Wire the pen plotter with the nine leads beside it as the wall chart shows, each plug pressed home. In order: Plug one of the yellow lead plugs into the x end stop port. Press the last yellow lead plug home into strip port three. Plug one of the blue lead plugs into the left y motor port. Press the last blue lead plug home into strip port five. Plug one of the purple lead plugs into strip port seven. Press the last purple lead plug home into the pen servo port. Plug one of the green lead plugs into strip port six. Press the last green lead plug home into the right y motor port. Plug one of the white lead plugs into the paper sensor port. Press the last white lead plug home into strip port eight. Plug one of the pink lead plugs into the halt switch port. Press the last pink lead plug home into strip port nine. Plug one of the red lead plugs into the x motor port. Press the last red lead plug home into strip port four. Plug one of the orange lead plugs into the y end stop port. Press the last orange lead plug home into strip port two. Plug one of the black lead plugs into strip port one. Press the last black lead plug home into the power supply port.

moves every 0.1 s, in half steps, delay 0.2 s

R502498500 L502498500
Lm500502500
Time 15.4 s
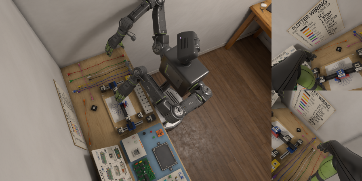C568 R477783440501600500418501443096t515488623i521606624m504606625r487607622l472604602e546735512 L492783361500600499582500557096t515512623i521394624m504394625r487393622l472396602e562750318

Li498500500m500519499r500511501l500502501
L504498498i496500500m500544485r500542494l502524507
Li495500500m501556462r502564467l506554496
Li496500500m502543456r503553447l507562468
Lm502520467r502526452l504540454
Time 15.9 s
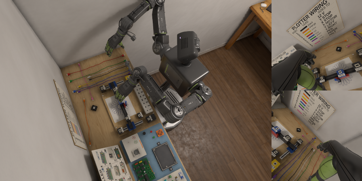C568 R477783440501600500418501443096t515488623i521606624m504606625r487607622l472604602e546736512 L492783361500600499582500557087t515512623i518395624m504426619r487420621l473409608e562750318

Lm501505486l502514464
Lm501502493
Lm500500495r500500498l501500497
Rm500498500 Lr500499499l501500498
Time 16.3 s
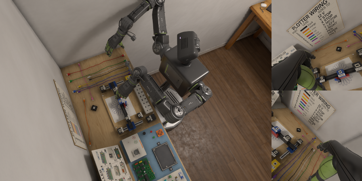C568 R477783440501600500418501443096t515488623i521606624m504606625r487607622l472604602e546736512 L492783361500600499582500557072t515512623i515395624m506457579r490461568l478462565e562750318

Ri498500500m500481499r500489501l500498501 Ll501500498
Ri496500500m500456485r500458494l502476507
Ri495500500m502444462r502436467l506446496 Ll500500498
Ri496500500m502457456r503447447l507438468
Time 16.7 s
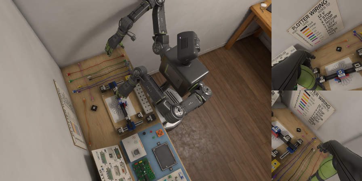C568 R477783440501600500418501443096t515488623i520606624m504596625r487601622l472603603e546736512 L492783361500600499582500557072t515512623i515395624m506456574r490460566l479462562e562750318

Rm502480467r502475452l504460454
Rl502486464 Ll500499499
Rm500498493r500500493
Rt500501501i500498501m500500495r500500497l501501493 Lt500499501i500502501
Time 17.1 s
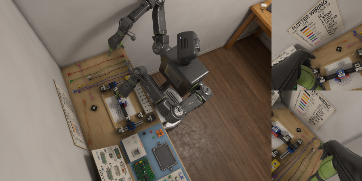C568 R477783440501600500418501443072t515488623i516605624m506544580r490540571l478538570e546736512 L492783361500600499582500557072t515512623i515395624m506456574r490460566l479462561e562750318

Rt500512501i500483501 Lt500488501i500517501
Ri500484501 Li500516501
Rt500514501i500487500 Lt500486501i500513500
Ri500489500 Li500511500
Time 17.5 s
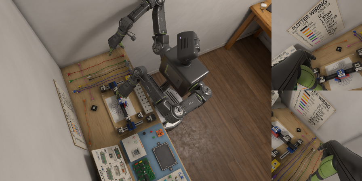C568 R477783440501600500418501443062t515492624i515595626m506543574r490540566l479539560e546736512 L492783361500600499582500557062t515508624i515405626m506456574r490460566l478461560e562750318

Rt500505498i500487500 Lt500494498i500513500
Rt500509499i500487500 Lt500491499i500513500
Rt500511500i500488500 Lt500489500i500512500
Rt500512500i500488500 Lt500488500i500511500
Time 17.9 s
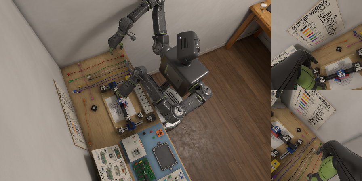C568 R477783440501600500418501443042t515505624i515579625m506544574r490540566l479539559e546736512 L492783361500600499582500557041t515495624i515421625m506456574r490460566l478461560e562750318

Rt500511500i500490500 Lt500489500i500510500
Rt500510500i500495500 Lt500490500i500505500
Rt500510500i500497500 Lt500490500i500503500
Rt500503500 Lt500500501
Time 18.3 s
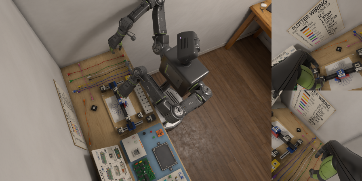C568 R477783440501600500418501443021t515518624i516566625m506543574r490540566l479539559e546736512 L492783361500600499582500557021t515481624i516433625m506457574r490460566l478461560e562750318

Rt501511498i502485496m500500499r500500499l500500499 Lt501489498i502515496m500500499r500500498l501500498
Rt500504500i499499500m500500501r500500501l500499500 Lt500495500i500501500m500500501r501500500l501500500
Rm500500501r500500501 Lt501484496i501513496m500500499r500500499l500500499
Rt500509498i500495498m500500499r500501500l501500500 Lt502474490i503520490m500500497r500500497l500500498
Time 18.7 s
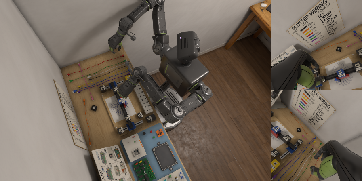C568 R477783440501600500418501443008t516528624i517558624m506543574r490540565l479539559e546736512 L492783361500600499582500557009t516473624i517441624m506457574r490460565l479461559e562750318

Rt499500500i499504500m501500500r500501500 Lt499502501i499494501m500500501r500500501l500500501
Rm501500500 Lt499510503m500500501r500500501l500500501
Rm500500501 Li496486504m500500502
hold
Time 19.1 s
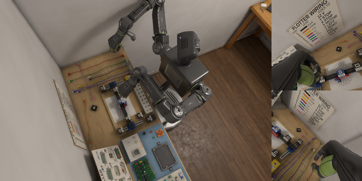C568 R477783440501600500418501443004t515533623i516559624m507543574r490541566l479539559e546736512 L492783361500600499582500557000t516462622i519445623m506457573r490460565l479461559e562750318

Rr500499500 Li499499500
hold
R504496498 Li499500500
R506496497 L506496499
R506496497l500500501
hold
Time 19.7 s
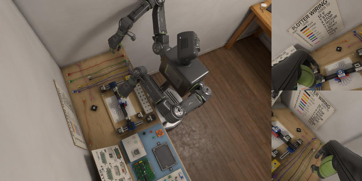C568 R477783440501600500418501443010t515529624i515565625m506544575r490540566l479539559e546736512 L492783361500600499582500557010t515471624i515436625m506457574r490460566l478461560e562750318

hold
L502498498
R502492500 L502494498
R502478500e500482500 L502480498e498482502
R504462498e500464500 L504462500e498464502
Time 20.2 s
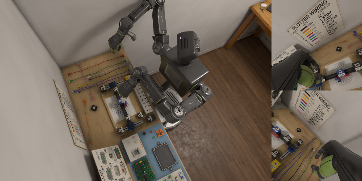C568 R478782440501600500418501443010t515529624i515565625m506544575r490540566l479539560e547735512 L493783361500600499582500557010t515471624i515436625m506457574r490460566l478461560e562750318

R504450498e500456500 L504448500e500452502
R504448498e500458500 L502448498e500454504
R502450500e500460500 L502452500e498456504
R502458500e498462502 L504458500e498460502
